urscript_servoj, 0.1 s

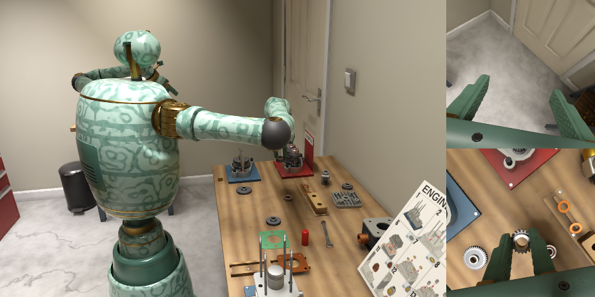R joints 91 72 -85 116 107 -87 -137, 477 -324 152, 25 12 -96, 46 -89 1, 23. L joints 46 96 -23 126 -123 72 16, 482 412 307, 70 -3 -71, -4 -100 -1, 79. Torso joints 297. Base. Camera -508 -1133 691, 60 71 -37, 74 -67 -6
servoj([1.5875, 1.2536, -1.4891, 2.0307, 1.8639, -1.5240, -2.3871]) # right
rq_move(203) # right
servoj([0.7967, 1.6712, -0.4053, 2.1985, -2.1453, 1.2506, 0.2855]) # left
rq_move(73) # left
set_torso([0.297])
set_base([0.000, 0.000, 0.0000])

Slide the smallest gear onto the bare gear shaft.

rq_move(254) # right
servoj([0.7955, 1.6687, -0.4037, 2.1973, -2.1479, 1.2544, 0.2837]) # left
set_base([-0.005, -0.029, 0.0924])
